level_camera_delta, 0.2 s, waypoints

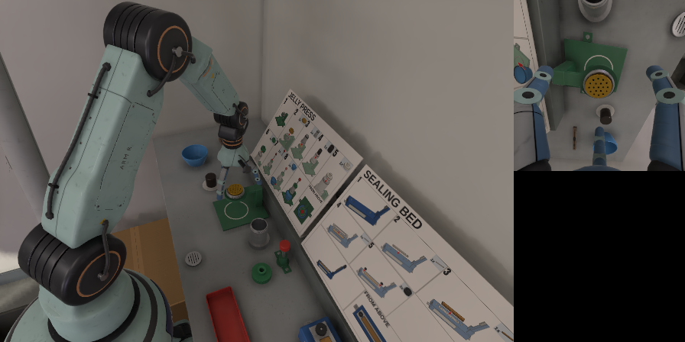R -67 658 697, -1 100 -1, -100 -1 1, 142, tips 0 -80 147, 70 41 147, -70 41 147. Base. Camera 1571, 1 66 75, 100 -1 0

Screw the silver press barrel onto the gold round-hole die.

R500500500t500497499i501501500m499501500 B500500500
